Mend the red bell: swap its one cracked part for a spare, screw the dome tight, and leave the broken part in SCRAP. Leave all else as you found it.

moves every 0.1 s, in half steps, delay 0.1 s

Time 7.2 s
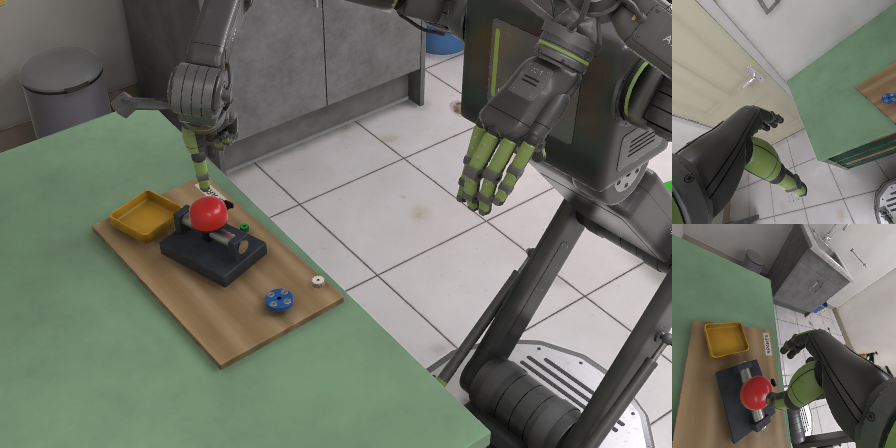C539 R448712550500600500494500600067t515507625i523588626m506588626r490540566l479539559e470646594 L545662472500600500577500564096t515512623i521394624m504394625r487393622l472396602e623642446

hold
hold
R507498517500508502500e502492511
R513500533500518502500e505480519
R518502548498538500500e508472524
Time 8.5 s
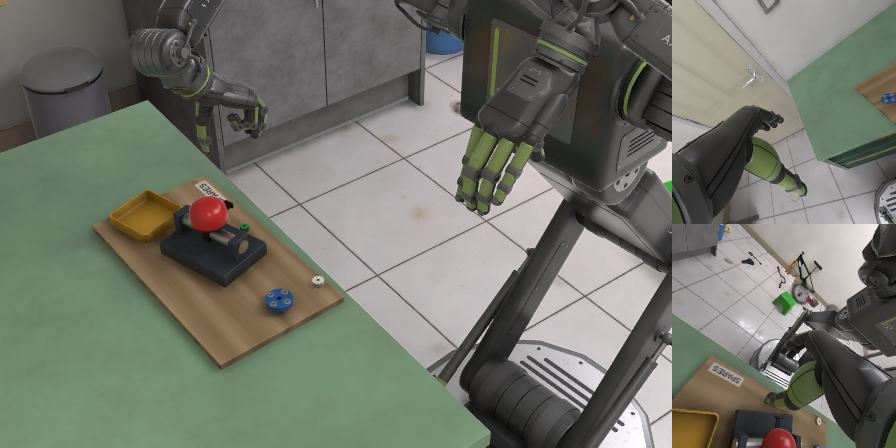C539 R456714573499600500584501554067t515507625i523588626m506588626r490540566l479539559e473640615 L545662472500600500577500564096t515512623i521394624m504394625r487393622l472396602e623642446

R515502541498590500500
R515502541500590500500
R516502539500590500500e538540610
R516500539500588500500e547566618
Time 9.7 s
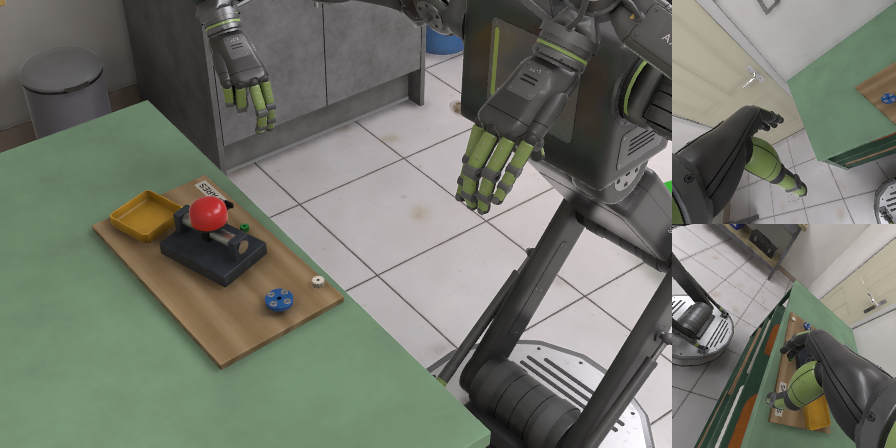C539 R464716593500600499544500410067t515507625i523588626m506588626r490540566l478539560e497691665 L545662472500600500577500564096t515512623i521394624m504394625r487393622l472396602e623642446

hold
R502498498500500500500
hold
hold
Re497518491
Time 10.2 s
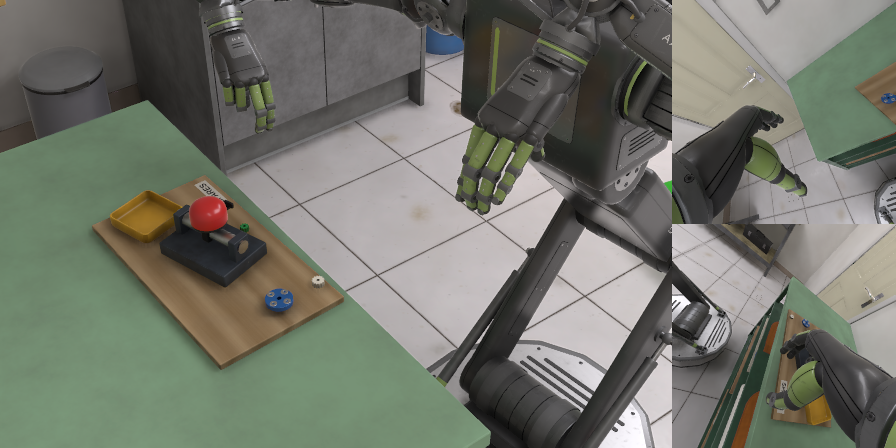C539 R464716593500600500542500409067t515507625i523588626m506588626r490540566l478539559e498692665 L545662472500600500577500564096t515512623i521394624m504394625r487393622l472396602e622642446

Re495540481
Re494548475
Re493546472
Re493548468
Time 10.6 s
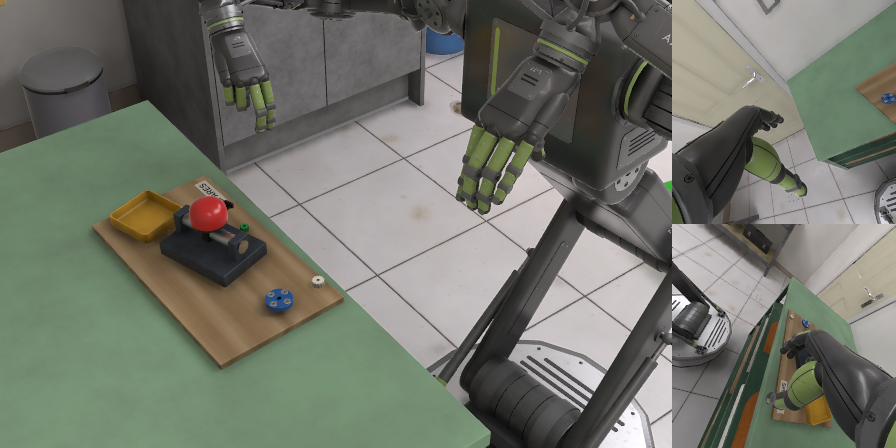C539 R464716593499600499542500409067t515507625i523588626m506588626r490540566l479539560e497699661 L545662472500600500577500564096t515512623i521394624m504394625r487393622l472396602e622642446

Re492550462
Re491546460
hold
hold
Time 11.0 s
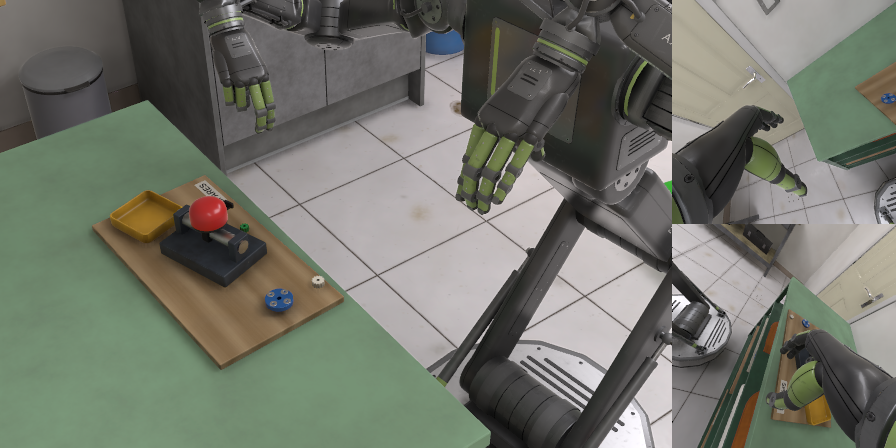C539 R464716593500600499542500409067t515507625i523588626m506588626r490540566l478539560e496709654 L545662472500600500577500564096t515512623i521394624m504394625r487393622l472396602e622642446

Re499502496
hold
hold
R497494483e491478507
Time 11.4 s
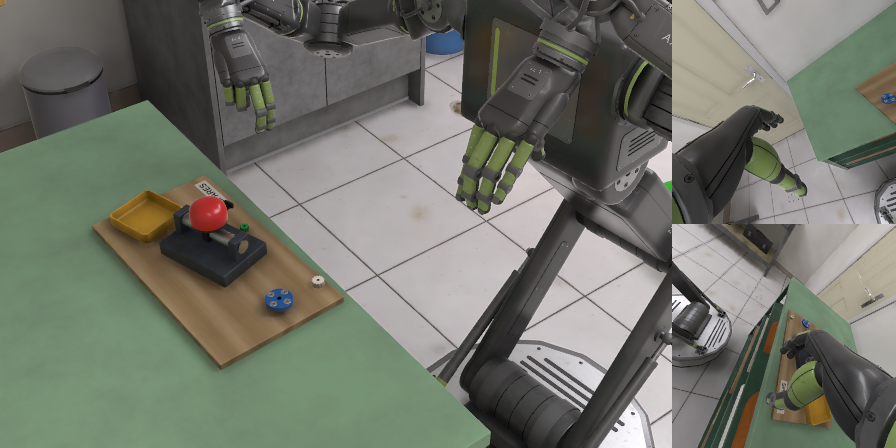C539 R464716593500600500542500409067t515507625i523588626m506588626r490540566l479539560e495710652 L545662472500600500577500564096t515512623i521394624m504394625r487393622l472396602e622642446

R490490464500500498500e479450515
R482488442e464434506
R476486425e452446482
R472486414e446476448
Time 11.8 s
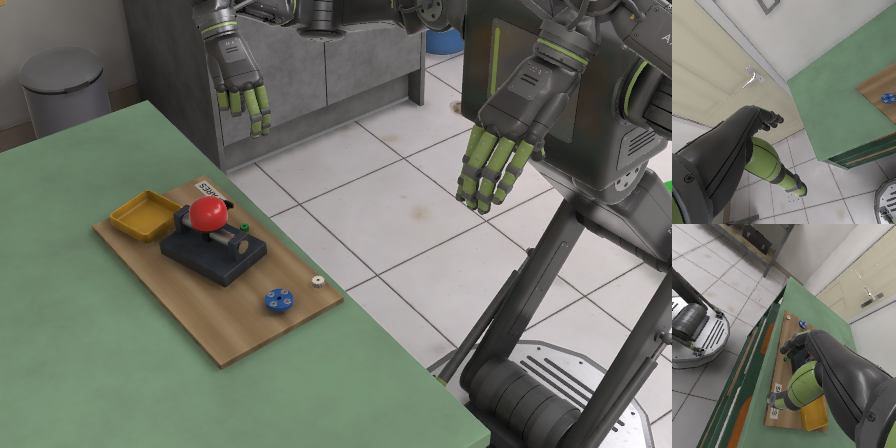C539 R462715586501600500542500409067t515507625i523588626m506588626r490540566l479539560e491702654 L545662472500600500577500564096t515512623i521394624m504394625r487393622l472396602e622642446

R469488407e444498423
R466488401e447508408
R467490395500502502500e451514396
R469496395
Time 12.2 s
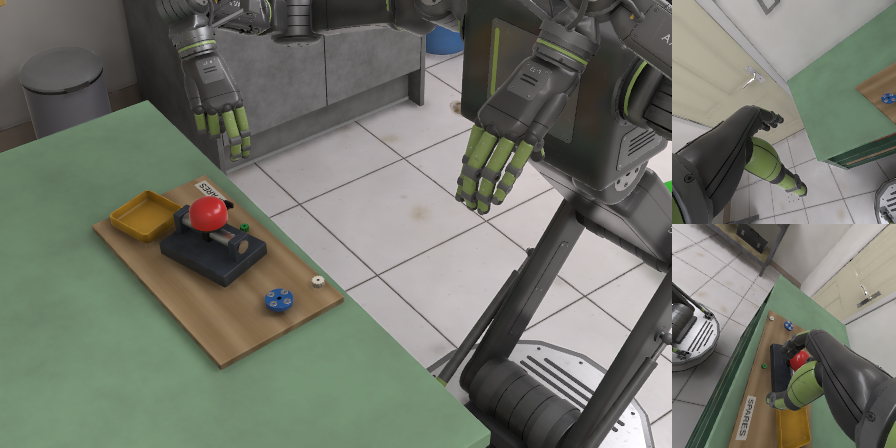C539 R455713567501600500542500409067t515507625i523588626m506588626r490540566l479539560e479699639 L545662472500600500577500564096t515512623i521394624m504394625r487393622l472396602e622642446

R471502398
R476508417
R485516445
R493516470
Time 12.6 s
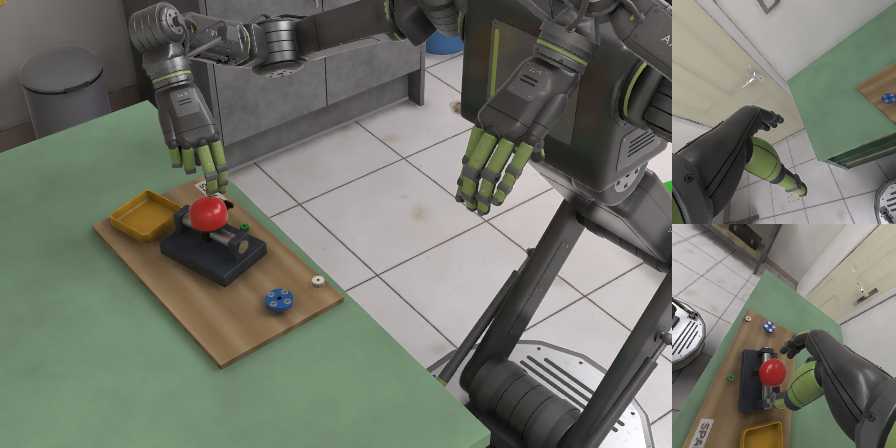C539 R448714546501600501542500409067t515507625i523588626m506588626r490540566l479539560e472701619 L545662472500600500577500564096t515512623i521394624m504394625r487393622l472396602e622642447

hold
hold
hold
hold
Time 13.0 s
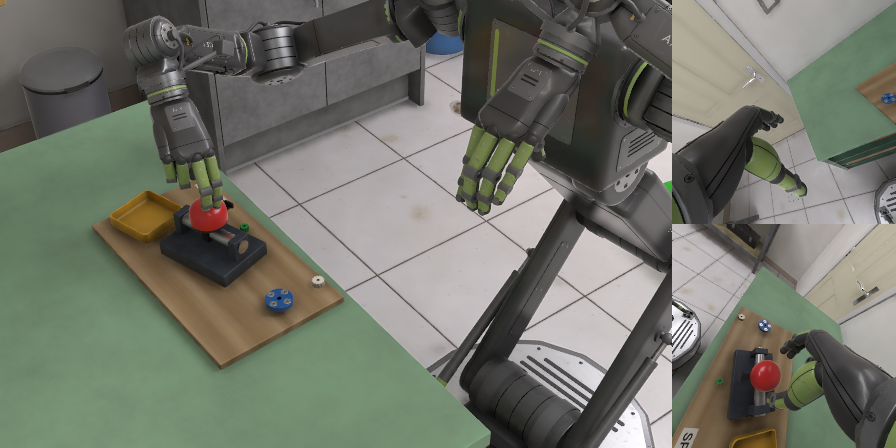C539 R447716542500600500542500409067t515507625i523588626m506588626r490540566l478539560e472701616 L545662472500600500577500564096t515512623i521394624m504394625r487393622l472396602e623642447

hold
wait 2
R504498501
hold
hold
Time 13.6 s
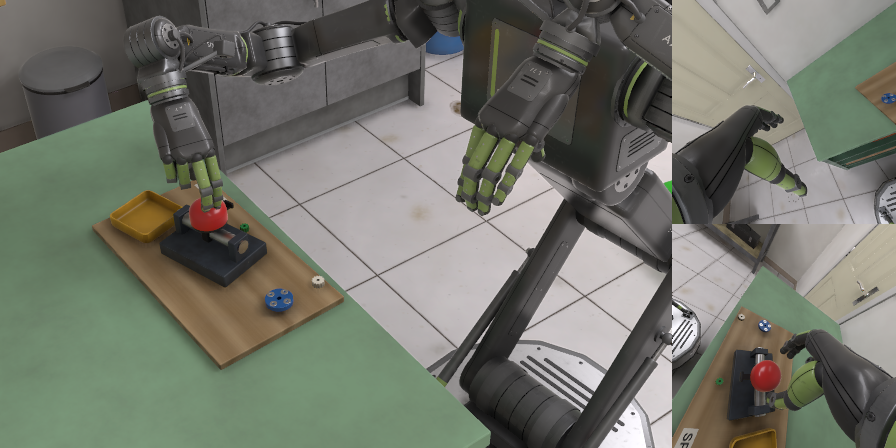C539 R447716542500600500542500409067t515507625i523588626m506588626r490540566l478539560e472701616 L545662472500600500577500564096t515512623i521394624m504394625r487393622l472396602e622642447

hold
R502510500
R504522501
R506534503
R504538503
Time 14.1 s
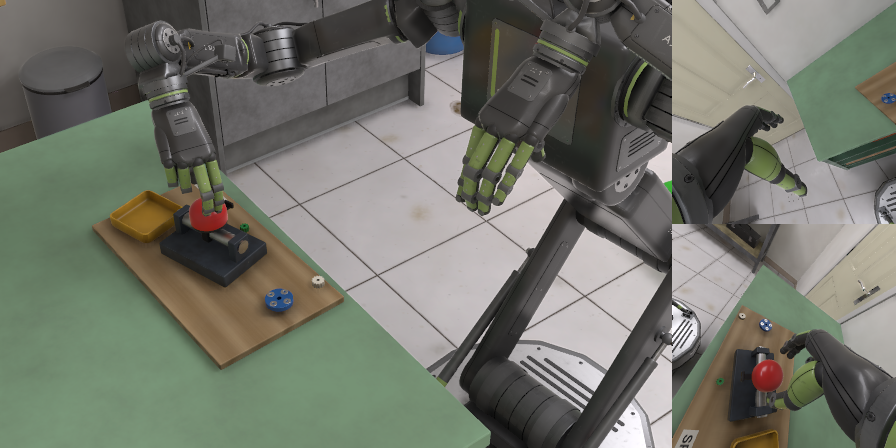C539 R447718542500600500541500409067t515507625i523588626m506588626r490540566l478539560e473703616 L545662472500600500577500564096t515512623i521394624m504394625r487393622l472396602e622642447

R504532501
R504522501
R502510500
hold
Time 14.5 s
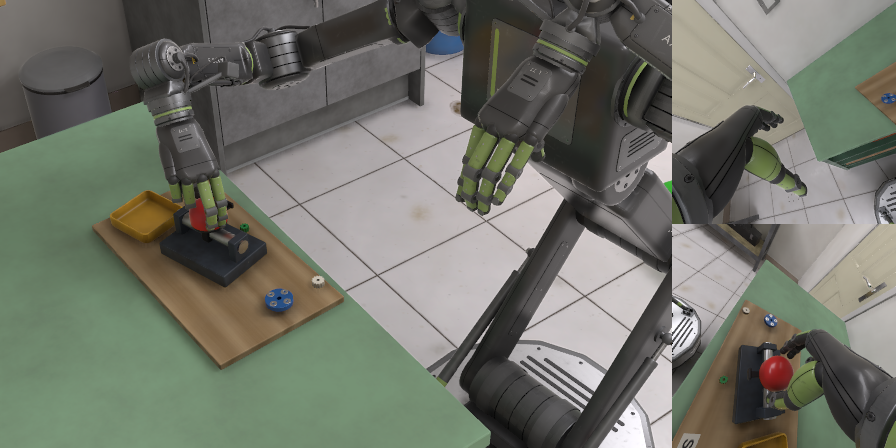C539 R448726542500600500541500409067t515507625i523588626m506588626r490540566l479539560e474705618 L545662472500600500577500564096t515512623i521394624m504394625r487393622l472396602e622642447

hold
hold
Rt500504500i500496500m500495500
R502498500500498500500
Rm500495500
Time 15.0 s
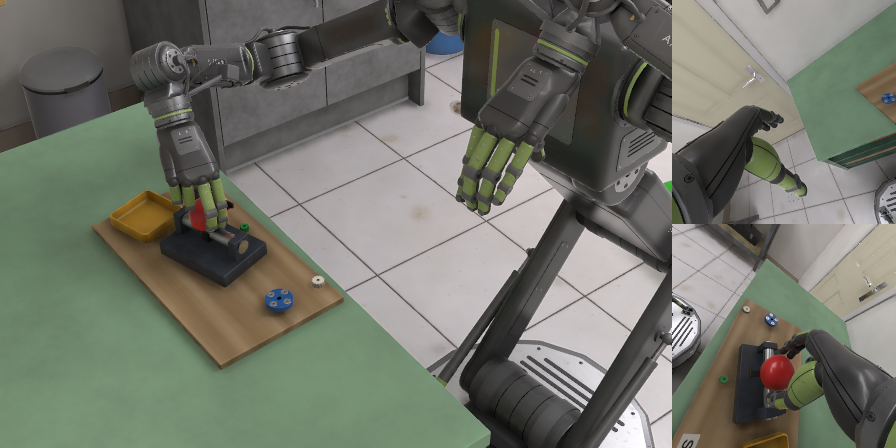C539 R448726542500600500542500409063t515508625i523586626m506586626r490540566l479539560e474706618 L545662472500600500577500564096t515512623i521394624m504394625r487393622l472396602e622642447

Rt500504500i500496500m500495500
Ri500496500m500495500
Rt500503500i500496500m500495500
Rt500499500i501500500m500500499
Rt500509499i500497499m500495498r500500499l500500499
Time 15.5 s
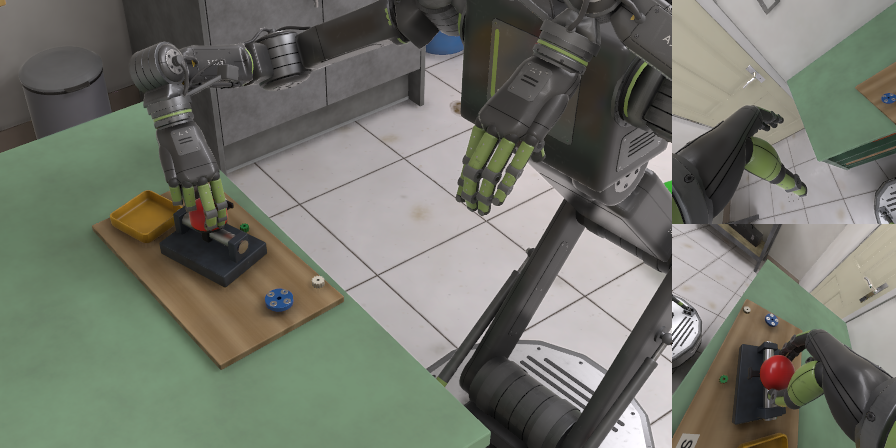C539 R448726542500600500542500409055t515511625i524582626m506581625r490540566l478539559e474706618 L545662472500600500577500564096t515512623i521394624m504394625r487393622l472396602e622642447

R502498502500498500500t501519497i499492499m500491497r500500497l501500497
Rt502527495i499487498m500487497
R502498500500494500500t502524495r500500497
R502500500500488500500t502526495i499485498m500485497r500500497l501500498
R504500501500476500500t501526495m500485497l501500498
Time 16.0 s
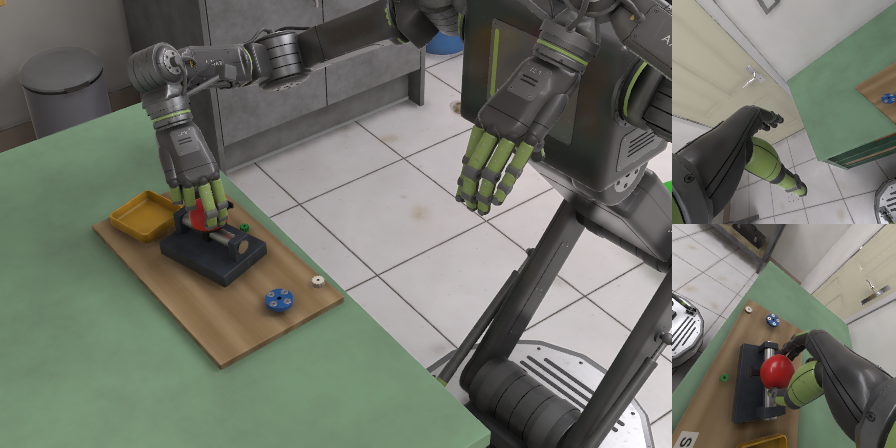C539 R448726542501600500545500411051t516514624i524580625m506579625r490540563l479539557e474705617 L545662472500600500577500564096t515512623i521394624m504394625r487393622l472396602e622642447

R504500501500466500500r500500497l500500498
R504502501500460500500t499526495r500500497l500500498
R504502503500460500500e488478474
R504500503500474500500i499487498r500501497l500501498
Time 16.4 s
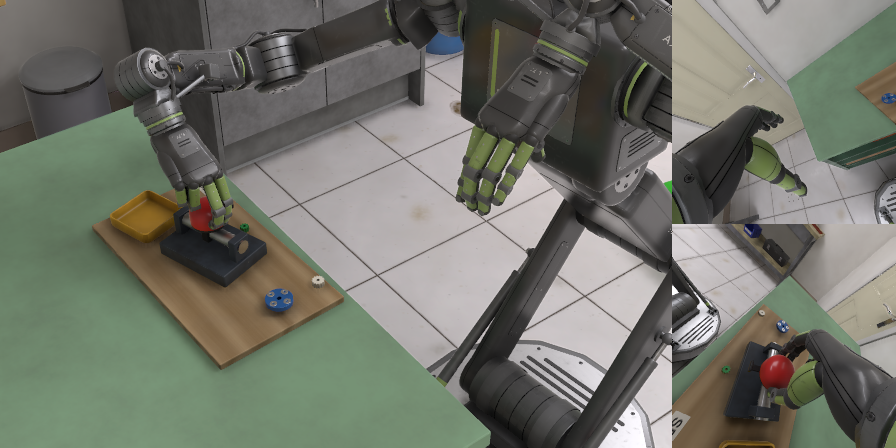C539 R448726542500600500565500424050t517514624i524580625m505578625r490540559l479539554e473704612 L545662472500600500577500564096t515512623i521394624m504394625r487393622l472396602e622642447

hold
hold
Rt499527495r500501499l500501499
R502502502500496500500
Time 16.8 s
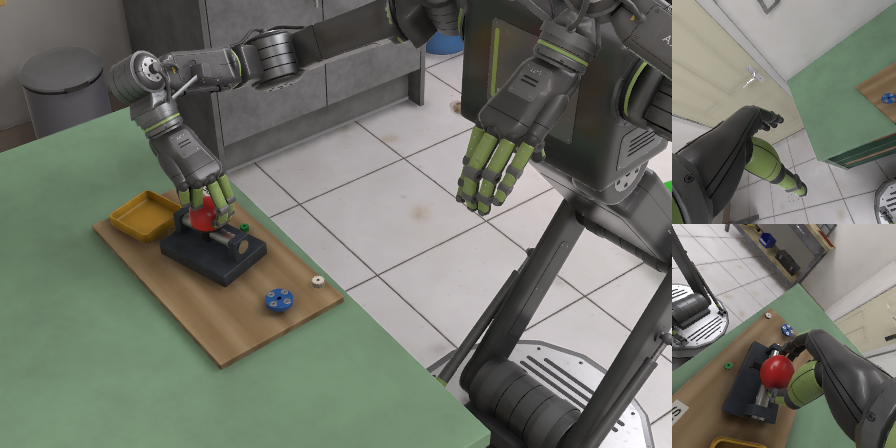C539 R448726542500600500571500430050t516514624i524580625m505579625r490541557l478540552e472701611 L545662472500600500577500564096t515512623i521394624m504394625r487393622l472396602e623642446

R502502502500480500500t499524495i499488498m501487497r500501499l500501499e492482490
R502500500502458500500t500523496i499489499r499501499e485462479
R502500500502428500500m501488498e480442454
R502500502500408500500t501522496i499490499r500501499e479430435
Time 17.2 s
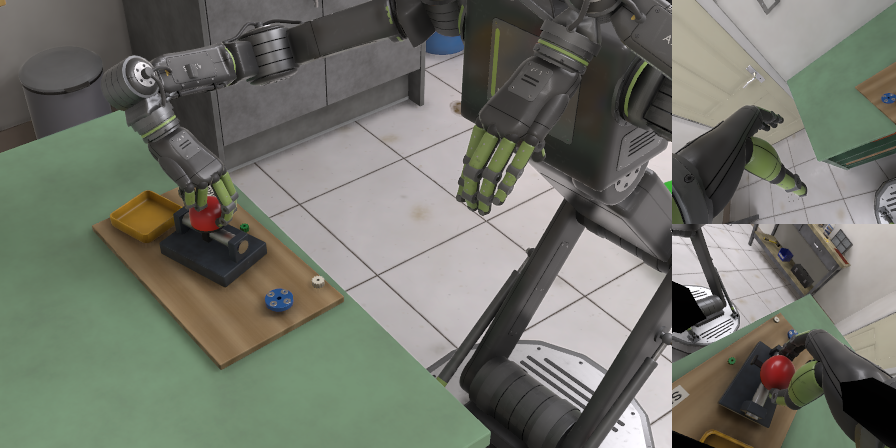C539 R448726542500600500585500447051t514514624i524579625m506579625r490542556l478542551e470697608 L545662472500600500577500564096t515512623i521394624m504394625r487393622l472396602e623642446

R500500502500410500500t502522496m500489498e487432437
R500500502500422500500e491432446
R500500502500426500500e498428453
R500498502500424502500e500426451
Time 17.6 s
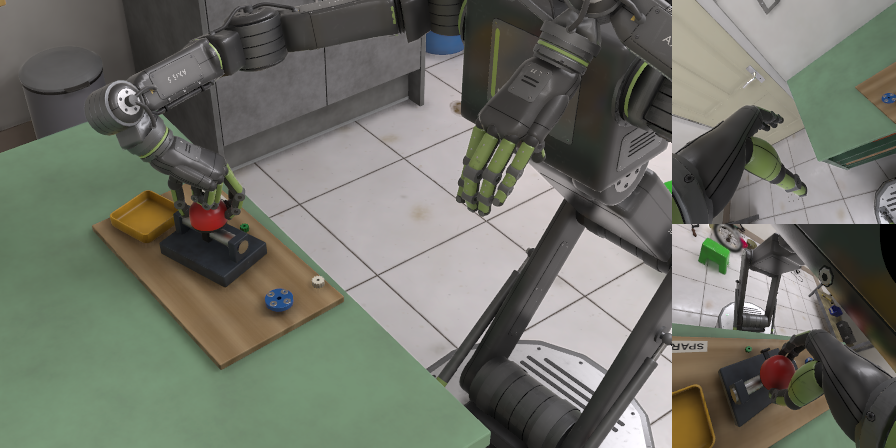C539 R448727542501600500600499508051t514514624i524580625m506579625r490543556l478542551e467683596 L545662472500600500577500564096t515512623i521394624m504394625r487393622l472396602e622642447

R500498502500422502500e507430450 Le500500500
R500498502500418502500t502521497e508438453
R498498502500406502500e511446459
R498498502500394502500e514436466
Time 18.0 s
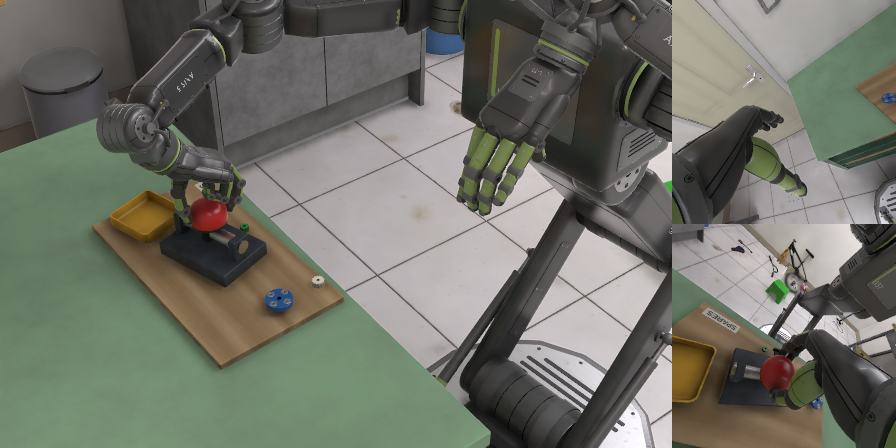C539 R448727542501600500578500563051t514514624i524580625m506579625r490543556l478542551e467668587 L545662471500600500577500564096t515512623i521394624m504394625r487393622l472396602e623642447

R498498502502392502500
R498498502502392502500
R498498502500390500500e503464519
R498498502498388500500
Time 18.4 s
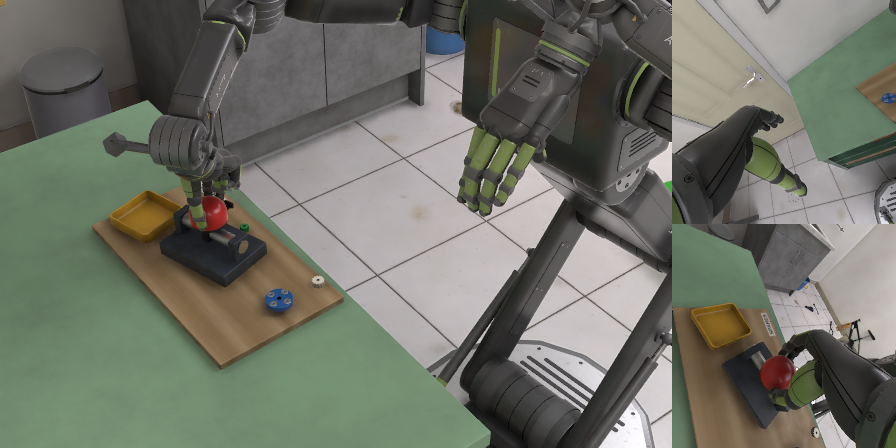C539 R448727542501600501509499600051t514514624i524580625m506579626r490543556l478542551e469658583 L545662471500600500577500564096t515512623i521394624m504394625r487393622l472396602e623642447

R498498502500390502500
R498498502500390502500t504521496i499491499
R498498500498390502500
R498498500498390502500
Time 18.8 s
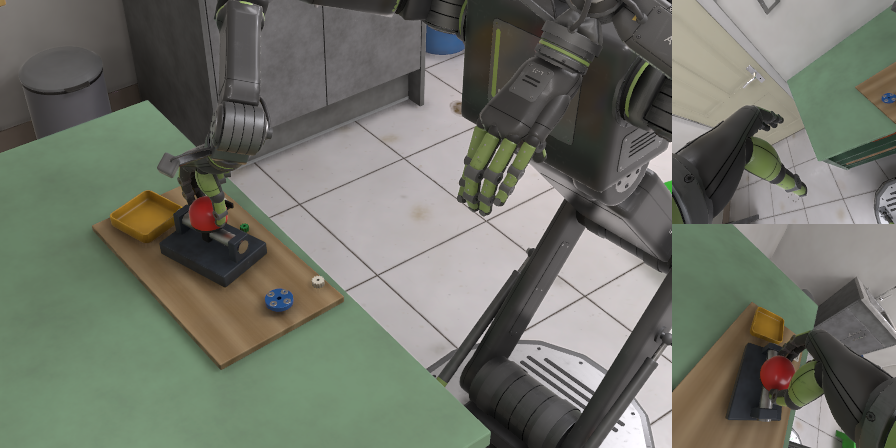C539 R448727542501600501433500575051t514513624i524579625m506578626r490543556l478542551e469651592 L545662471500600500577500564096t515512623i521394624m504394625r487393622l472396602e623642447

R498498500498390500500
R498498500498390500500e500514604
R500498500498390500500e503536610
R500498500498390502500
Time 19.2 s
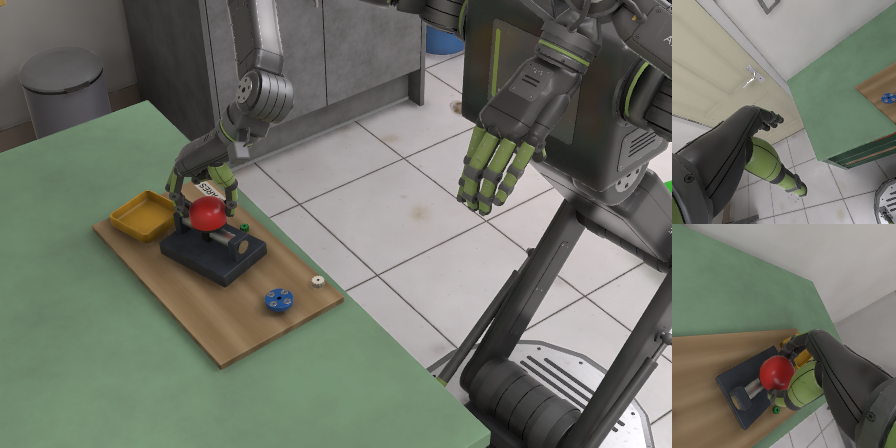C539 R448726542501600501400501503051t516512624i524578625m506578625r490543556l478542551e469650611 L545662472500600500577500564096t515512623i521394624m504394625r487393622l472396602e623642447

R500498500498394502500
R502498500498402500500
R502498498498414500500
R500498500496430499500e512524539
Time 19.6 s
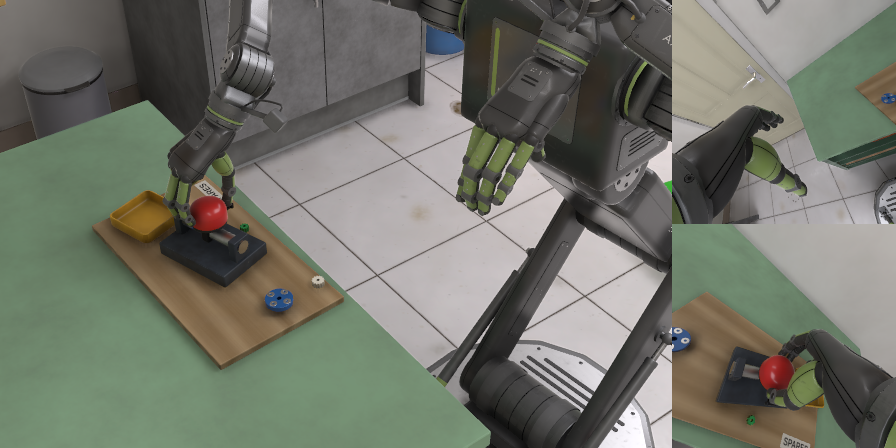C539 R448726542500600502425501434051t517513624i524579625m506578625r490543556l478542551e472656631 L545662472500600500577500564096t515512623i521394624m504394625r487393622l472396602e623642446

R500498500496460499500
hold
R502498500498498500500t498522497m500491498
hold
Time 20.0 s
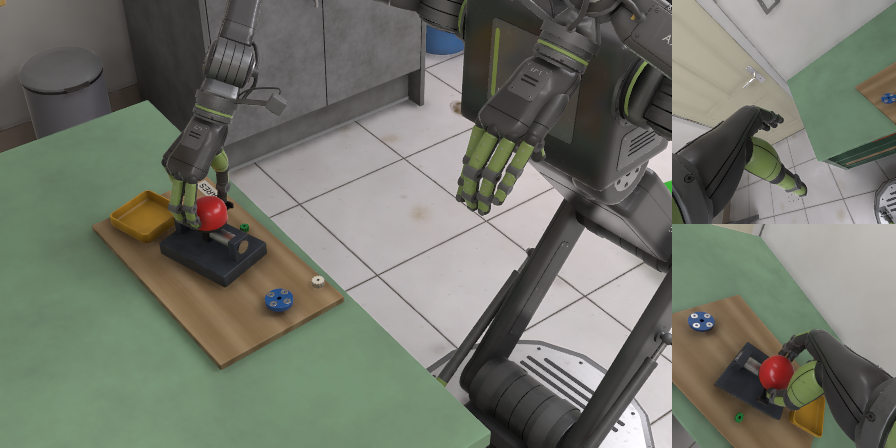C539 R448726542500600500443500418051t518513624i524579625m506578625r490543556l478542551e473659636 L545662472500600500577500564096t515512623i521394624m504394625r487393622l472396602e623642446

hold
Rt499517498i499493499m500493498
Rt500506500i500498500m500497500
R502496500500502500500t501499500i500501500m500501500
R502492500500504500500t501497500i500503500m500503500
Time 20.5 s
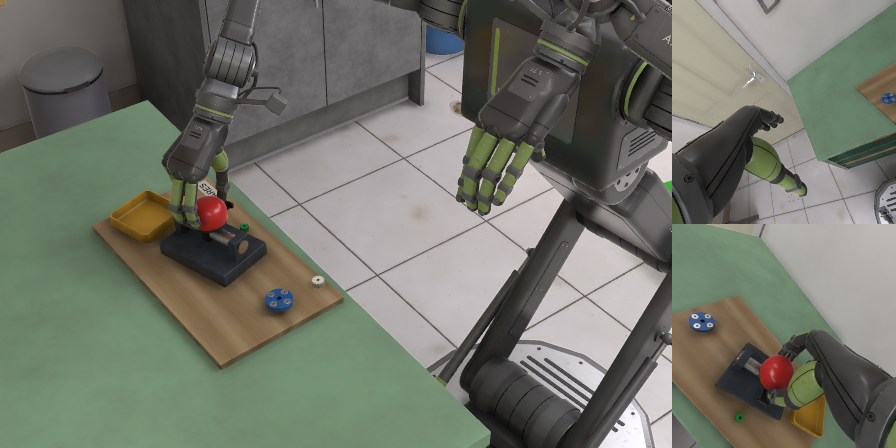C539 R448726542501600500443500418052t516512624i524579625m506578625r490543556l478542551e473660636 L545662472500600500577500564096t515512623i521394624m504394625r487393622l472396602e623642446

R502490500500508500500t501495500i500505500m500505500
R502490500500520500500t499494500i499508500m500508500r500499504l500499504
R504492501500548500500t499496500i500505500m500506500r500499503l500499503e491508480
R502494500500576500500t498499500r500498507l501498506
